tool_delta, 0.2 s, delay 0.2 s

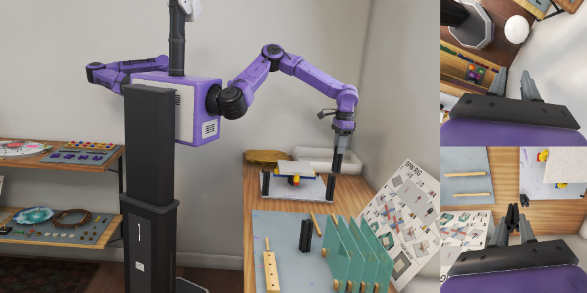R 490 418 1427, -1 100 -1, -9 0 100, 26. L -280 373 1975, 0 100 0, -23 0 97, 33. Base. Camera 666, 1 29 96, 100 -5 0

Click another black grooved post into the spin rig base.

R458617501499499507474 L500500500 B500500500
